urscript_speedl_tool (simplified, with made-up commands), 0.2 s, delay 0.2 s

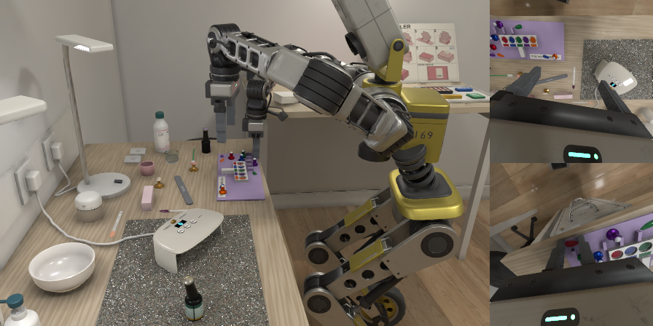R 37 546 1275, 0 100 0, -6 0 -100, 26. L -44 348 957, 0 100 0, -15 0 -99, 110. Base. Camera 1314, 0 42 91, 100 0 0

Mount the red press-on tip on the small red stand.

right: speedl(in_tool([-0.001, -0.007, -0.165, -0.13, 0.01, 0.05]), a=5)
right: rq_move(200)
left: speedl(in_tool([0.006, -0.146, -0.021, 0.72, 0.06, 0.60]), a=5)
left: rq_move(169)
set_base([0.000, 0.000, 0.00])
